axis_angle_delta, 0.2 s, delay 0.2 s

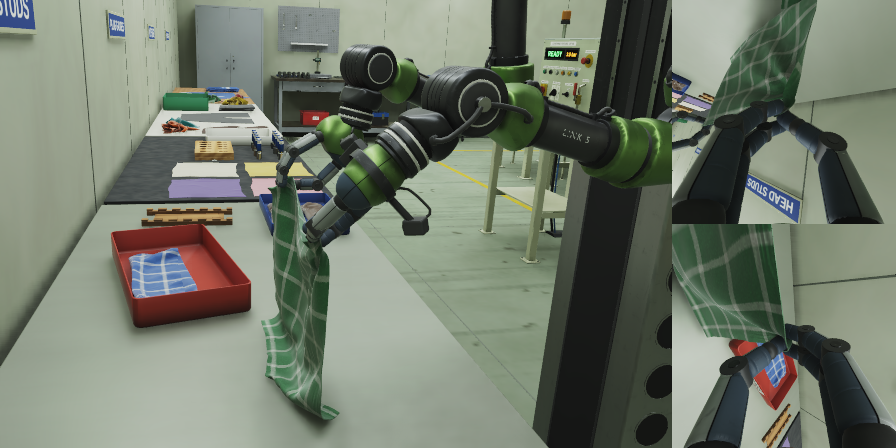R 475 -126 1099, 80 6 -60, 60 -1 80, 0, tips 0 -3 145, 12 6 147, -12 5 147. L 479 157 1098, 43 -55 -72, 70 70 -13, 0, tips 0 1 145, 12 -8 147, -12 -2 146. Base. Camera 618 836 1316, -22 -93 -29, -97 22 4

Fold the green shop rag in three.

right position: 3.5 0.2 3.5; rotation: 0.00 -1.00 0.01 4.8; thumb: 0.0 2.3 -1.4; index: 0.0 -1.9 -1.0; middle: 0.0 -1.8 -1.0
left position: 3.6 0.2 3.5; rotation: -0.72 -0.61 -0.33 4.2; gripper: 0.0; thumb: 0.0 -2.0 -1.2; index: 0.0 1.9 -0.9; middle: 0.0 1.4 -0.8
base: 0.0 0.0 0.0
